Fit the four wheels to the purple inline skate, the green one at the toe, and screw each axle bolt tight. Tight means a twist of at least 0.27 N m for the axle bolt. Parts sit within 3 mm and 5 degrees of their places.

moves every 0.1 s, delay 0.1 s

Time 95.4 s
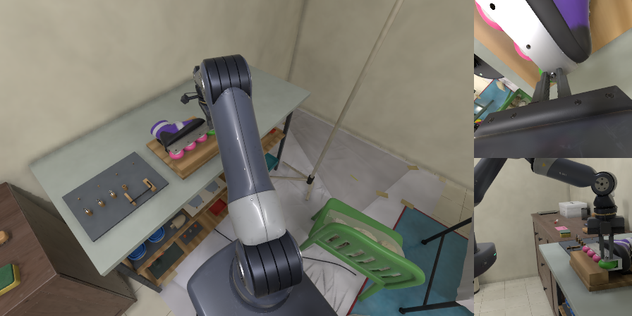C551 R471658423500600500439500579016e497565356

R500502502500448499500
R500502502500468499500
R500502502500488500500
hold
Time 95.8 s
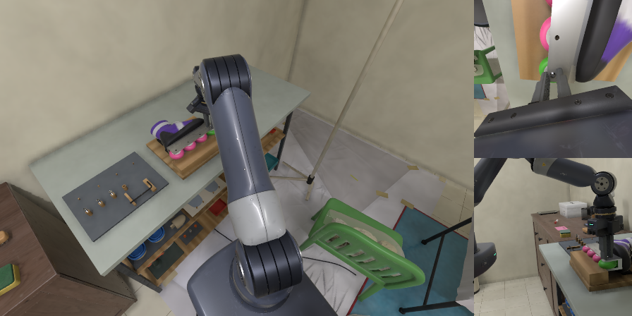C551 R471658423500600500405500531016e497564356

R500502502500500500485
hold
hold
hold
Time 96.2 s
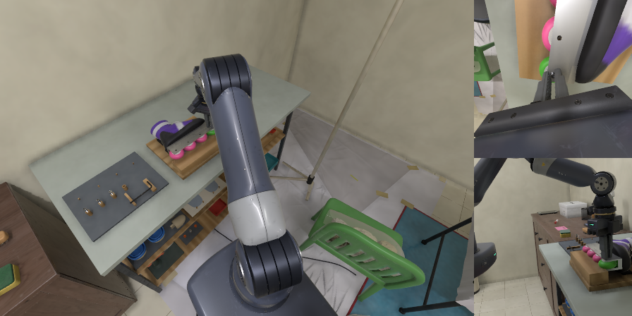C551 R471658423500600501405500530009e497564356

R499502503499504500500
R499502503499524500500
R499502503500544501500
R500502503501554501500
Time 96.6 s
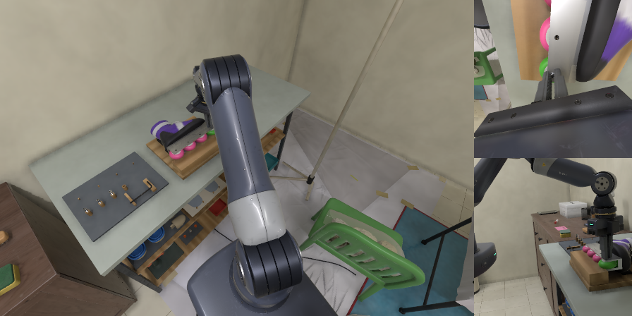C551 R471658423500600500414500552009e497565356

R500502503500556500500
R500502502500557500500
R500502502500556500500
R500502502500556500500
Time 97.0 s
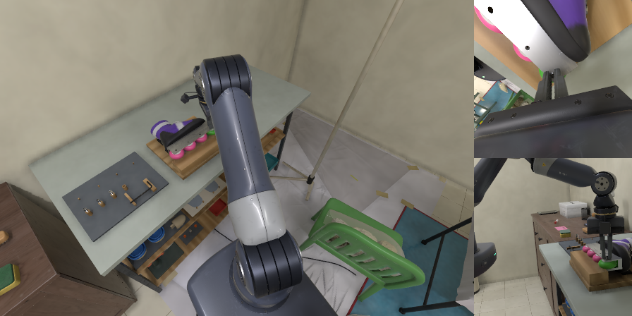C551 R471658423500600500481500598009e497565356

R500502502500556500500
R500502502500556501500
R500502502500556501500
R500502502500555500500
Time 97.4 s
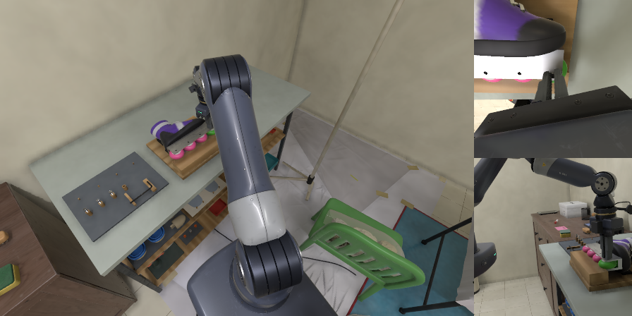C551 R471658423500600500560500580009e498565356

R500502502500556500500
R499502502500556500500
R499502502500556500500
R499502502500556501500
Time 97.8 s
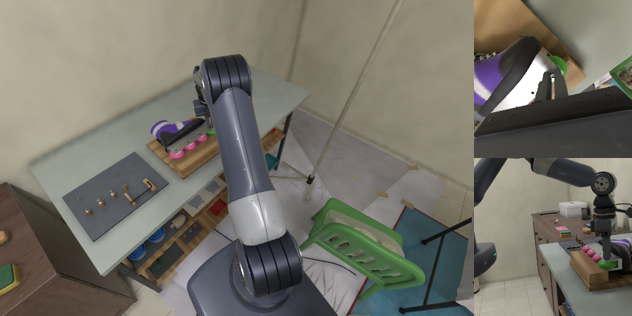C551 R471658423500600500600500510009e497565356

R499502502500556501500
R499502502500556501500
R499502502500556500500
R499502502500556500500
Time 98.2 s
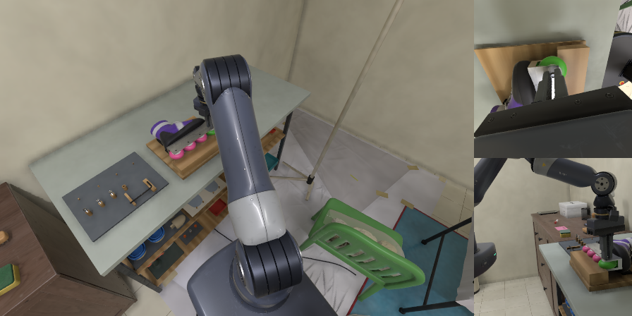C551 R471658423500600500574500433009e497565356

R499502502501556501500
R499502502501556501500
R499502502500556501500
R499502502500556501500
